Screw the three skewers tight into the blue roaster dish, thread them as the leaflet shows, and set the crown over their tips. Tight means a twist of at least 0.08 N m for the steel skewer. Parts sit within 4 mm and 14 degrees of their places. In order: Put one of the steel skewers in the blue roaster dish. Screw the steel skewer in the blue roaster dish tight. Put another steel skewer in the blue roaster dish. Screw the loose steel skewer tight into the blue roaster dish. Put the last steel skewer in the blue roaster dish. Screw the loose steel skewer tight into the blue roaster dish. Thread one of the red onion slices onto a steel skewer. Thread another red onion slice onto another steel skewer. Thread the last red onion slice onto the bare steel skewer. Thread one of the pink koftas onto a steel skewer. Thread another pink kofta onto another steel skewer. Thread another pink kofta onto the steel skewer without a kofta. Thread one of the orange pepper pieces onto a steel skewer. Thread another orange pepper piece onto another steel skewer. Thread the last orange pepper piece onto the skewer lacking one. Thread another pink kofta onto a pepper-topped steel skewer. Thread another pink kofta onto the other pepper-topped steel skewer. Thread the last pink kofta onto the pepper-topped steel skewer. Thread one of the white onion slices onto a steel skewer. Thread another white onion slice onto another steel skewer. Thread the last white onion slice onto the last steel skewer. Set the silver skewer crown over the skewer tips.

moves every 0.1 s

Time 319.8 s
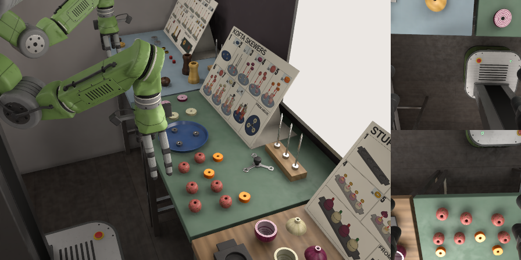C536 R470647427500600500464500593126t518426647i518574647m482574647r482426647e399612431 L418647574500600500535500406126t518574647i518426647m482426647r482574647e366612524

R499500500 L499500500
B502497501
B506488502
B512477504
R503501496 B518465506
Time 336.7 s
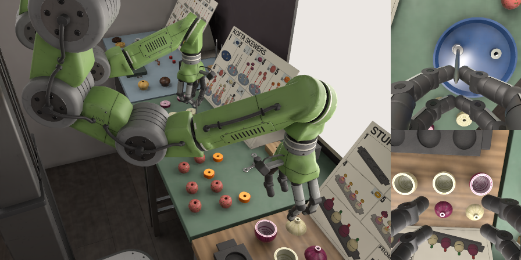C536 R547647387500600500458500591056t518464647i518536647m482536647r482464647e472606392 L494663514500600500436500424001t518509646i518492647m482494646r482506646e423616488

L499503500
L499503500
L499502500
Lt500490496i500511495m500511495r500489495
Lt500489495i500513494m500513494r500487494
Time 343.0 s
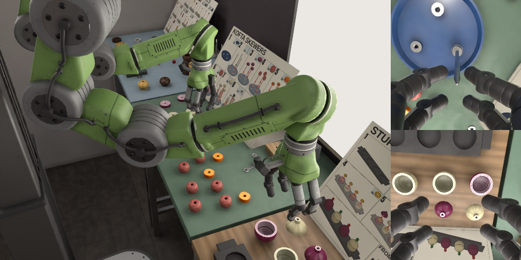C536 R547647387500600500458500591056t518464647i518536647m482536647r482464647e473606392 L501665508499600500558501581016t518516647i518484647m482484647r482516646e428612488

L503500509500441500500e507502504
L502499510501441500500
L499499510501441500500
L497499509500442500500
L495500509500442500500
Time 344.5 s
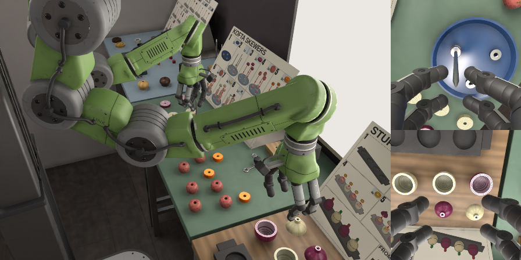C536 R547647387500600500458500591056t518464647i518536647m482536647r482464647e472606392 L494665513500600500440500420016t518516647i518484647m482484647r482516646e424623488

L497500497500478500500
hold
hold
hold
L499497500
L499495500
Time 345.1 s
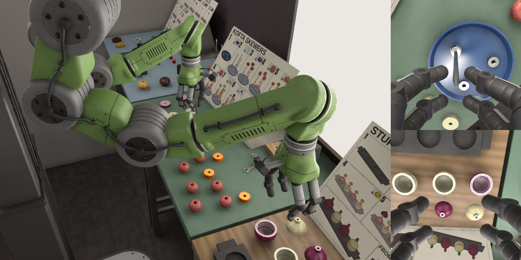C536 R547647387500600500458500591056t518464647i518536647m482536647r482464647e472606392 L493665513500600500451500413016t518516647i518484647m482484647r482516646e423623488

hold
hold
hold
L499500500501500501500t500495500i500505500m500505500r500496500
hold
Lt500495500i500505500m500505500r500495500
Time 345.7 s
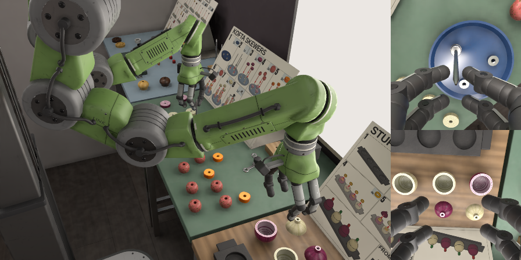C536 R547647387500600500458500591056t518464647i518536647m482536647r482464647e472606392 L493664513499600500451500413010t518513647i518487647m482487647r482514646e424623488

Lt501495500i500505500m500505500r500495500
Lt501495500i500505500m500505500r500495500
Lt500495500i500505500m500505500r500495500
Lt500500499i500501500m500505500r500495500
Lt500497499i500503499m500501500r500499500
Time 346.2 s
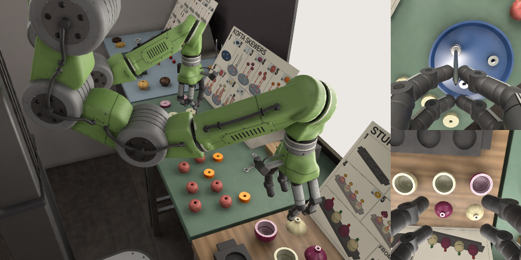C536 R547647387500600500458500591056t518464647i518536647m482536647r482464647e472606392 L493664513499600501451500413003t518509647i518490648m482493647r482507647e424623488

Lt500492496i500512495m500509496r500492496
Lt500485494i500520490m500517491r500484491
Lt500482491i500525486m500522487r500479488
Li500524487
L499499501500502499500i500524487
L500499502500513499500m500520489
L501499504500526500500
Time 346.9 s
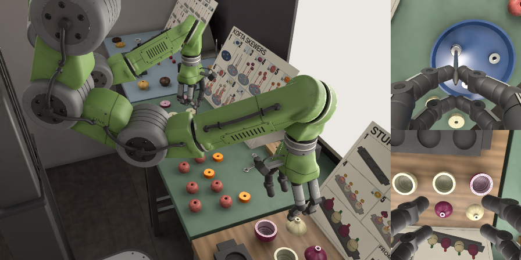C536 R547647387500600500458500591056t518464647i518536647m482536647r482464647e472606392 L494664513500600501440500420000t519507647i518491647m482495645r482506645e424623488

L503499505500540500500e505492502
L505500505500549500500e504491502
L507500504500554500500
L507499502500554499500
L507499501500555499500
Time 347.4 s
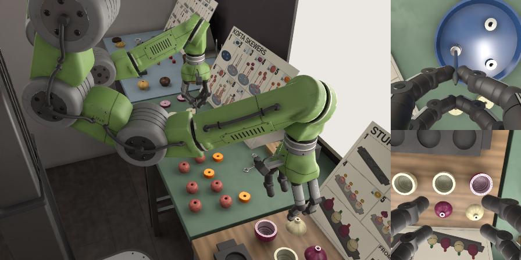C536 R547647387500600500458500591056t518464647i518536647m482536647r482464647e472606392 L497664515500600500400500498000t519507647i518491647m482495645r482506645e426619489

L507499499500554500500
L507499497501554500500
L506499495501555499500
L505499494500555499500
L504500493500554500500
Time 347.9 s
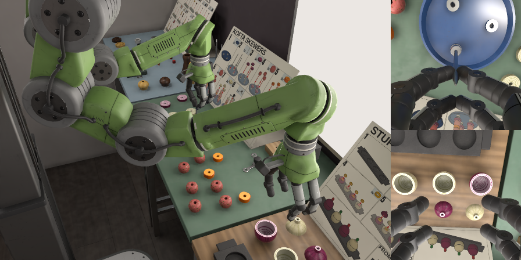C536 R547647387500600500458500591056t518464647i518536647m482536647r482464647e472606392 L501665513501600500444500583000t519507647i518491647m482495645r482506645e428617489

L502500492500554500500
L501499492500554500500e499491498
L499499492500554500500
L497500492500554500500
L495500492500554500500
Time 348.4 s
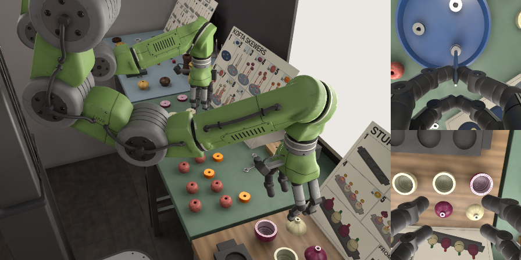C536 R547647387500600500458500591056t518464647i518536647m482536647r482464647e472606392 L502665509501600500538500593000t519507647i518491647m482495645r482506645e428613488

L494499493500554500500
L493500494500555500500
L491500495500555499500
L490499497500554499500
L490500498500554500500
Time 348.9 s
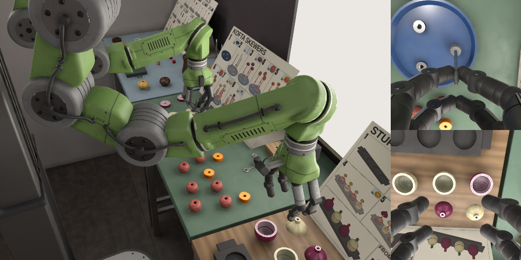C536 R547647387500600500458500591056t518464647i518536647m482536647r482464647e472606392 L498665506501600499598499519000t519508647i518492647m482495645r482506645e424610487

L490500500500554500500
L490500502500554500500
L490500504500554500500e494489499
L491500505501554500500
L492500506501555500500
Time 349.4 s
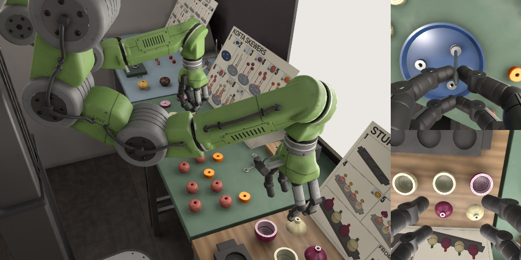C536 R547647387500600500458500591056t518464647i518536647m482536647r482464647e472606392 L494665507500600500570500428000t519507647i518492647m482495645r482506645e421606486

L494500507500555500500
L495500508500554500500
L496500509500552500500
L499500508500545500500
L500500506500535500500
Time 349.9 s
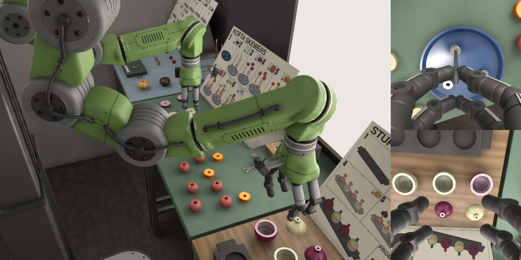C536 R547647387500600500458500591056t518464647i518536647m482536647r482464647e472606392 L493665511499600500487500401000t519507647i518492647m482495645r482506645e420602487

L499500504500520500500
L499500502500507500500
hold
hold
L499499500501498500500t500487494i500518491m500515492r500485492
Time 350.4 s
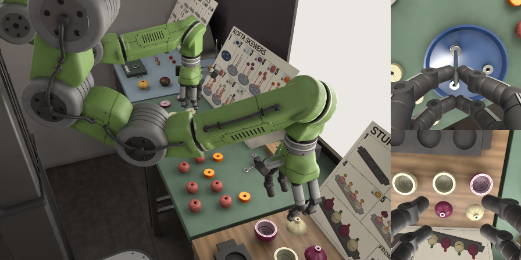C536 R547647387500600500458500591056t518464647i518536647m482536647r482464647e472606392 L493665512499600500476500403000t519507647i518492647m482495645r482506645e421601487

L499500499501494500500t500496499i500506498m500505498r500495498
L499500498500485499500t500501500i500499500m500499500r500501500
L498500496499474499500t500501500i500499500m500499500r500501500
L499500494500459500500t500502500i500498500m500498500r500502500
L501500492500448500500i500498500m500498500r500502500
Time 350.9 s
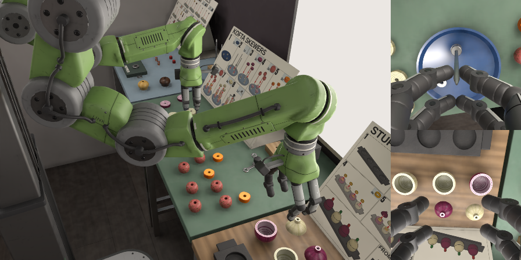C536 R547647387500600500458500591056t518464647i518536647m482536647r482464647e472606392 L493665510500600500523500403005t519511648i518489647m482493646r482508646e420603486

L503499492500443499500t500505499i500495500m500494500r500505500
L504499493500442499500t500506499i500494499m500492500r500507500
L505500494499442500500
L507500495499441500500i500497500m500495501r500505501
L507499497500441499500
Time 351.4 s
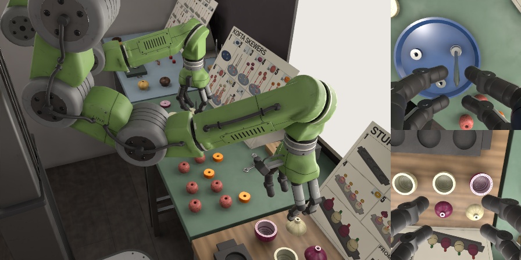C536 R547647387500600500458500591056t518464647i518536647m482536647r482464647e472606392 L496665507500600499593500463017t519516647i518484646m482485646r482515646e421608486

L508499499500442499500
L508499500500442500500m500499500
L508499502500442500500
L506500505500442499500
L505500506499442499500e507503503
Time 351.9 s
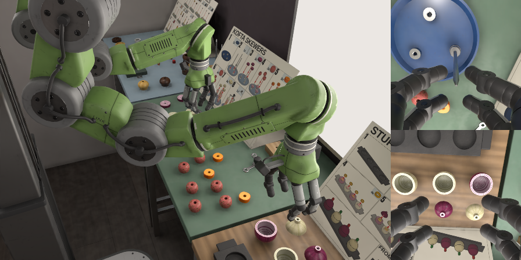C536 R547647387500600500458500591056t518464647i518536647m482536647r482464647e472606392 L501665508501600501571499571018t519517647i518483647m482484647r482516647e426612487

L504499507499442499500
L503499509500441500500
L500500509500441500500
L499499509500441500500
L497499509500441499500
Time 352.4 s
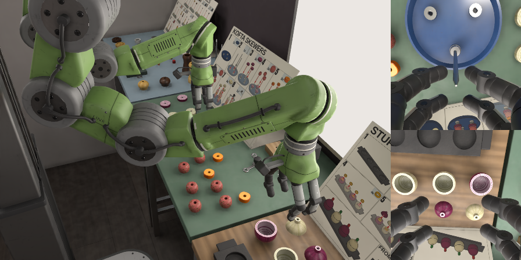C536 R547647387500600500458500591056t518464647i518536647m482536647r482464647e472606392 L502665512501600501472499596018t519517647i518483647m482483647r482516647e428614489

L495499508500442499500
L493500507500442500500
L492500506500442500500
L491499504500442499500
L490500503500442499500
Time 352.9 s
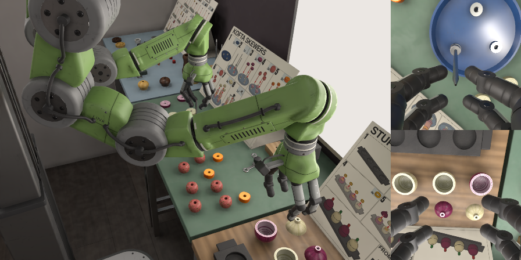C536 R547647387500600500458500591056t518464647i518536647m482536647r482464647e472606392 L499665515500600502405500532018t519517647i518483647m482483647r482516647e427618489

L490500500499442500500
L490499499499442500500
L491499497500441500500
L492500495500443500500
L493500494500451500500
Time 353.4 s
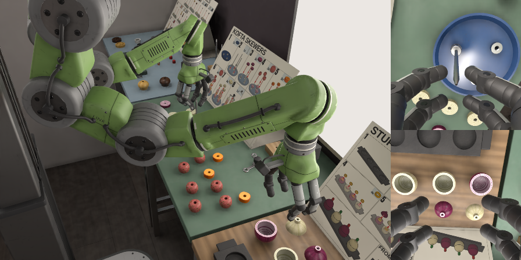C536 R547647387500600500458500591056t518464647i518536647m482536647r482464647e472606392 L494665514499600501432500427018t519517647i518483647m482483647r482516647e425621488

L495500495500462500500
L497500497500479500500
L499500499500492500500
hold
hold
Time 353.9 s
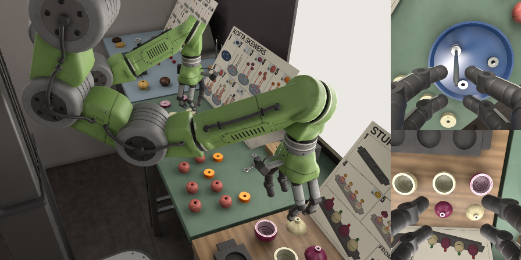C536 R547647387500600500458500591056t518464647i518536647m482536647r482464647e472606392 L493665513499600501454500411018t519517647i518483647m482483647r482516647e424623488

L498498500499501499500t500497500i500503500m500503500r500497500
Lt500495500i500506500m500505500r500495500
L499498501499500499500r500495500
L499499501500500499500t500495500i500506500m500505500r500495500
Lt500495500i500506500m500505500r500495500
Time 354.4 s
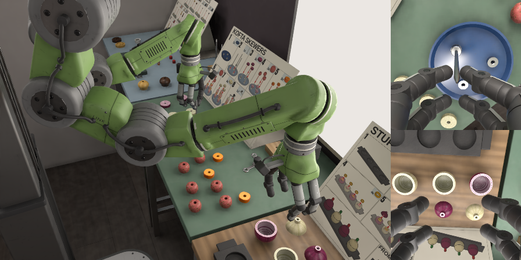C536 R547647387500600500458500591056t518464647i518536647m482536647r482464647e472606392 L493664513501600500454500411005t519511647i518489647m482489647r482511647e423623488

Lt500495500i500506500m500505500r500495500
Lt499500500i500501500m500505500r500495500
Lt500498499i500503498m500501499r500499499
Lt500492497i500512495m500508496r500491496
Lt500486494i500520490m500516491r500483491
Lt500483491i500525487m500521488r500479488
hold
Lr500480489
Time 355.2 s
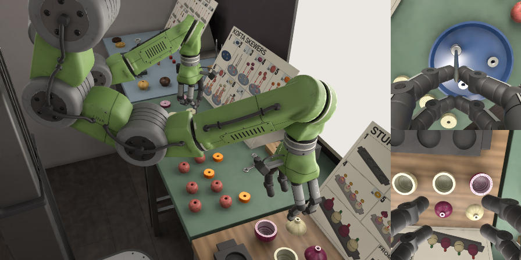C536 R547647387500600500458500591056t518464647i518536647m482536647r482464647e472606392 L493664513500600500454500411000t518508646i518492647m482494645r482505645e423623488

Lt500489495i500518492m500514494r500487494
L500499500500502500500t500493497i500512495m500508497r500492497
L501499501500513500500
L502499503500527500500
L503499504500540500500
L505500505500550500500t500491496i500514494m500510495r500490495
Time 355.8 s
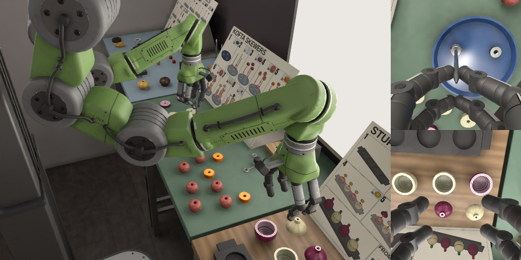C536 R547647387500600500458500591056t518464647i518536647m482536647r482464647e472606392 L494664514500600500432500427001t519509647i518492647m482494646r482505646e424622489

L506500504500554500500t500490495i500516492m500513494r500488494
L507499502500554500500t500488495i500518491m500515493r500486493
L507499500500554500500t500487494i500521490m500517492r500484492e506490502
L507500498500555500500t500485493i500523488m500519490r500482490
L506500496499555499500t500484492i500524487m500520489r500480489
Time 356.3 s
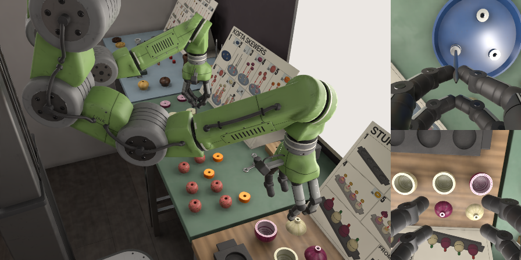C536 R547647387500600500458500591056t518464647i518536647m482536647r482464647e472606392 L499664516499600500403500525000t519508646i518492647m482495645r482505646e428617490

L506499495499555499500
L504499494500555500500i500525487
L503500492500554500500
L502500492500554500500
L500499491500555500500
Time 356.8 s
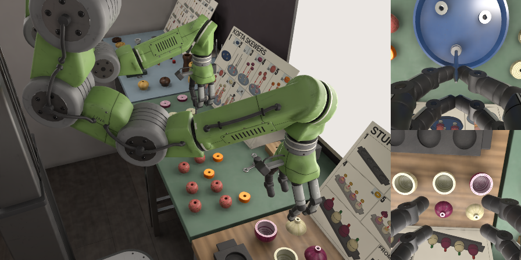C536 R547647387500600500458500591056t518464647i518536647m482536647r482464647e472606392 L502664512499600499468500595000t519508646i518492647m482495645r482505646e430614489

L498499491500555500500
L496500492500555500500
L495500492500554499500e494491497
L493500493500555499500
L492500494500555500500
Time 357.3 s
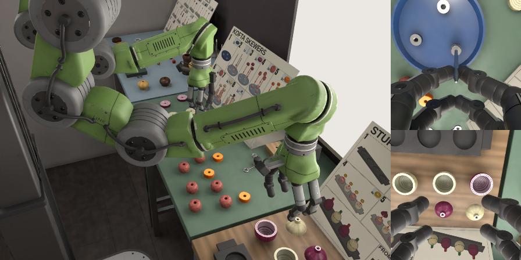C536 R547647387500600500458500591056t518464647i518536647m482536647r482464647e472606392 L501664508500600500562500578000t519508647i518492647m482495645r482505646e427611488

L491500496500555500500
L490500498500554500500
L490500499500554500500
L490500501501555500500
L490500503500555499500
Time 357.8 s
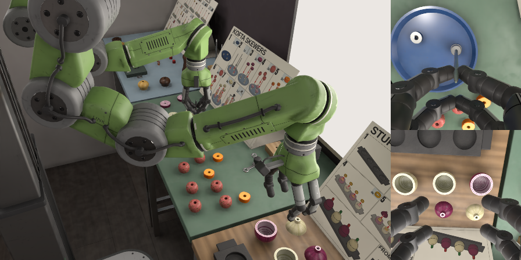C536 R547647387500600500458500591056t518464647i518536647m482536647r482464647e472606392 L497665506500600500600500491000t519508646i518492647m482495645r482505646e423608486

L491500505500555499500
L492500506500555500500
L493500507501555500500
L495500508500554500500
L497500509500554500500
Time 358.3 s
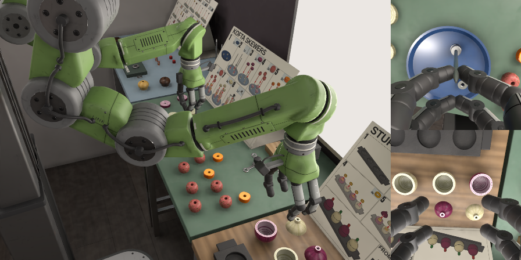C536 R546647387500600500458500591056t518464647i518536647m482536647r482464647e472606392 L493665508500600500547500411000t519508646i518492647m482495645r482505646e419604486

L498499509500553499500e500489501
L499499508500546499500
L500500506500536500500
L501500503500521500500
hold
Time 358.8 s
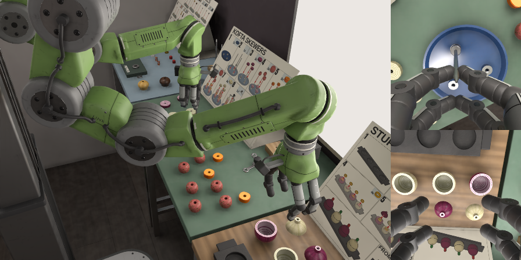C536 R547647387500600500458500591056t518464647i518536647m482536647r482464647e472606392 L493665512500600499476499403000t519508646i518492647m482495645r482505646e420600487

L500499500
hold
Lt499488494i500519491m500515492r500484492
L500500499501497500500t500496499i500507498m500505498r500495498
L500500499501494499500t500501500i500499500m500499500r500501500
L499499497500486499500t500501500i500499500m500499500r500501500
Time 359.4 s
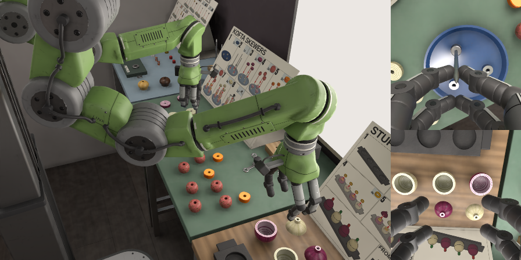C536 R547647387500600500458500591056t518464647i518536647m482536647r482464647e472606392 L493665512500600500477500403001t519509647i518492647m482494646r482506646e420601487

L499500496500475500500t500502500i500498500m500498500r500502500
L500500494500462500500t500502499i500498499r500502499
L501500492500452500500t500506499i500494499m500495500r500506500
L501500492500447500500t500506499i500493499m500493500r500508500
L502500493500447499500t500504500i500495500m500493501
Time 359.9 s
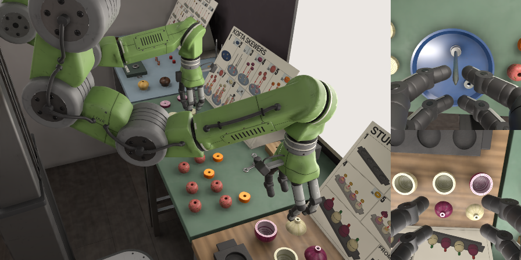C536 R547647387500600500458500591056t518464647i518536647m482536647r482464647e472606392 L493665509500600500547500412013t519515646i518486647m482489646r482511646e419604486

L503499495500455499500r500505501
L503499496500465500500
L502499498499480500500m500498500
hold
L499500500500499500500m500499500
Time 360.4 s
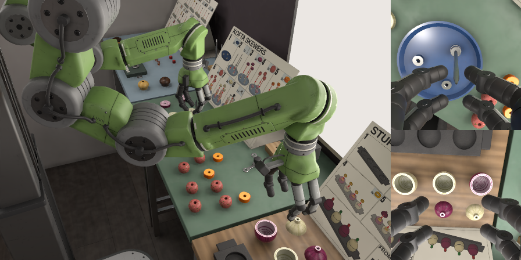C536 R547647387500600500458500591056t518464647i518536647m482536647r482464647e472606392 L495665507501600500585499448017t519516646i518483647m482484647r482516647e420606486

hold
hold
Lt500498500i500503500m500503500r500497500
L499499500t500496500i500506500m500505500r500495500
Lt500496500m500505500r500495500
L499499500t500496500i500506500m500505500r500494500
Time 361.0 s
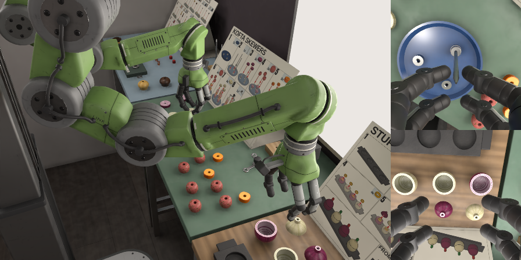C536 R547647387500600500458500591056t518464647i518536647m482536647r482464647e472606392 L495664507501600501585500447009t519513646i518488647m482487647r482512647e420606486

Lt500496500i500506500m500505500r500494500
Lt500496500i500506500m500505500r500494500
Lt500496501i500501500m500505500r500495500
Lt500499500i500504498m500502499r500498499
Lt500494497i500512494m500509496r500491495
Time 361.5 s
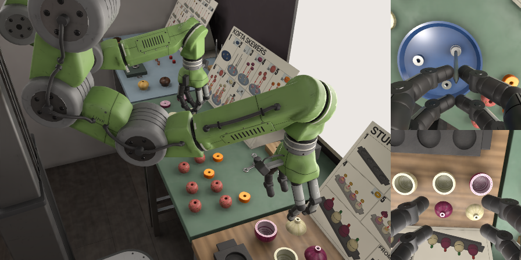C536 R547647387500600500458500591056t518464647i518536647m482536647r482464647e472606392 L495664507501600501585500447003t519509648i518490648m482492647r482506647e420606486

Lt500488493i500521489m500517490r500483490
Lt500485492i500525487m500521488r500478488
L499499500
Lt499485492m500520489
hold
L499499500500502500500
L497499501500513500500
L495499503500526500500
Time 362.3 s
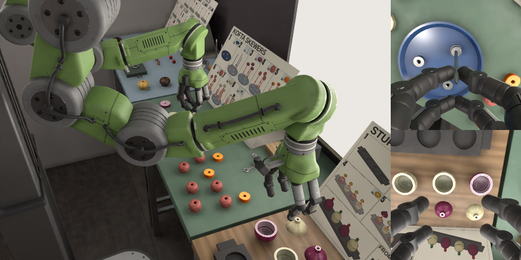C536 R547647387500600500458500591056t518464647i518536647m482536647r482464647e472606392 L495664507500600500581500441000t518508646i518492647m482494645r482504645e420606486

L494499504500540500500
L495499506500549500500
L496499507500553500500
L497499508500553500500
L498499507500546499500
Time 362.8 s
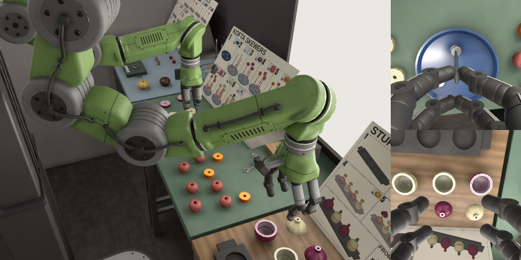C536 R547647387500600500458500591056t518464647i518536647m482536647r482464647e472606392 L493665510500600500510500400000t518508646i518492647m482494645r482504645e419603486

L499499505499535499500
L499499503500520500500
L500499500500508500500
hold
L499499499
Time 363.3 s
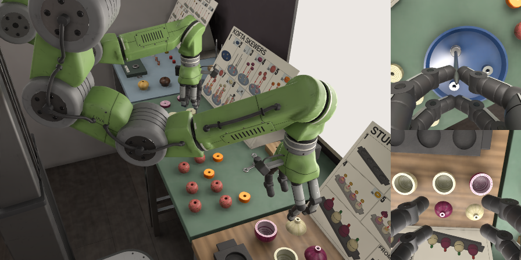C536 R547647387500600500458500591056t518464647i518536647m482536647r482464647e472606392 L493665512500600499476499403000t518508646i518492647m482494645r482504645e420601487

Lt500489495i499518491m500516492r500484492
Lt500496499i500507498m500506498r500494498
L499500499500499500500t500501500i500499500m500499500r500501500
L499501499500496501500t500501500i500499500m500499500r500501500
L499502498501492502500t500502499i500498499m500498499r500502499
L499503497501485504500t500502499i500498499m500498499r500502499
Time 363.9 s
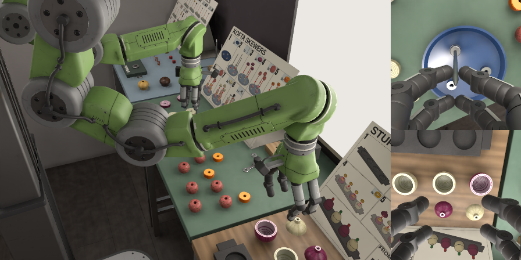C536 R547647387500600500458500591056t518464647i518536647m482536647r482464647e472606392 L493665511499600500482499402005t518510646i518489647m482492646r482507646e421601487

L499503497500478505500t500506500i500494499m500494500r500507500
L500504496500470507500t500511501i500488500m500488501r500513501
L501506495499463510500t500511501i500487500m500487501r500515501
L503509495497459512500i500492500m500490501
L504511497494458514500
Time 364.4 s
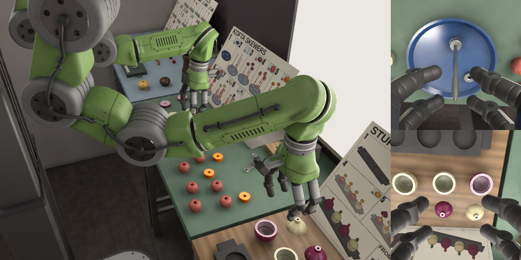C536 R547647387500600500458500591056t518464647i518536647m482536647r482464647e472606392 L494669509483598491545500411030t518522647i518477647m482478646r482522646e429603489

L504513499490459515500
L504515500487459514500t500501500
L504516501485459512500m500499500
L503515502484461509500
L502513502485466506500
